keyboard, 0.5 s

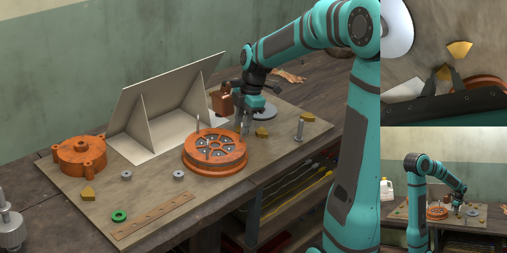R 158 809 1258, -16 98 -8, 43 0 -90, 32. Camera 841, 0 54 84, 100 0 0

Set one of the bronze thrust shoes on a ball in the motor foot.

> d3 r47 s4 x32
